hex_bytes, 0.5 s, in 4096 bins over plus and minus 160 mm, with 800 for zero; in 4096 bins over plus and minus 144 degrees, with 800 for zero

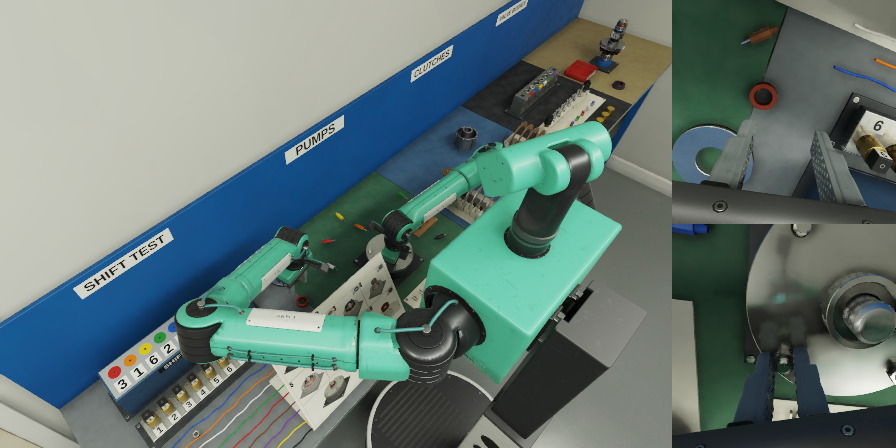R 158 1199 810, 0 100 0, 47 0 88, 16. L -137 1114 688, -1 100 0, -56 -1 -83, 45. Base. Camera 1273, -2 77 64, 100 2 0

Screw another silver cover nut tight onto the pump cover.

8018008007FF7FD8EEFF8800800800800800800965800800800
